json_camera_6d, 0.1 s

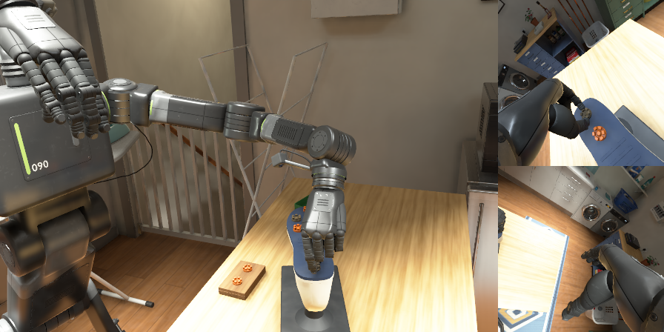R -222 -59 539, 6 93 35, 78 17 -60, 96, tips 15 -12 123, 21 106 124, 4 106 125, -13 107 122, -28 104 102. L 125 181 809, 7 93 36, 32 -36 87, 7, tips 13 -31 124, 15 -63 125, 6 -44 64, -10 -41 57, -22 -41 52. Base. Camera 1480, -6 -93 -35
{"right": {"position": [-0.222, -0.059, 0.539], "rotation": [0.621, -0.313, 0.718, 0.781, 0.173, -0.600], "gripper": 0.096, "thumb": [0.015, -0.012, 0.123], "index": [0.021, 0.106, 0.124], "middle": [0.004, 0.106, 0.125], "ring": [-0.013, 0.107, 0.122], "little": [-0.028, 0.104, 0.102]}, "left": {"position": [0.125, 0.181, 0.809], "rotation": [-0.945, -0.054, 0.323, 0.320, -0.364, 0.875], "gripper": 0.007, "thumb": [0.013, -0.031, 0.124], "index": [0.015, -0.063, 0.125], "middle": [0.006, -0.044, 0.064], "ring": [-0.010, -0.041, 0.057], "little": [-0.022, -0.041, 0.052]}, "base": [0.000, 0.000, 0.000]}

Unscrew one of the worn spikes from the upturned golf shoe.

{"right": {"position": [-0.222, -0.060, 0.540], "rotation": [0.622, -0.312, 0.718, 0.781, 0.173, -0.600], "gripper": 0.096, "thumb": [0.015, -0.012, 0.123], "index": [0.021, 0.106, 0.124], "middle": [0.004, 0.106, 0.125], "ring": [-0.013, 0.107, 0.122], "little": [-0.028, 0.104, 0.102]}, "left": {"position": [0.123, 0.180, 0.811], "rotation": [-0.996, 0.082, -0.039, -0.065, -0.348, 0.935], "gripper": 0.000, "thumb": [0.016, -0.042, 0.121], "index": [0.017, -0.050, 0.121], "middle": [0.006, -0.044, 0.063], "ring": [-0.011, -0.041, 0.057], "little": [-0.021, -0.041, 0.052]}, "base": [0.000, 0.000, 0.000]}
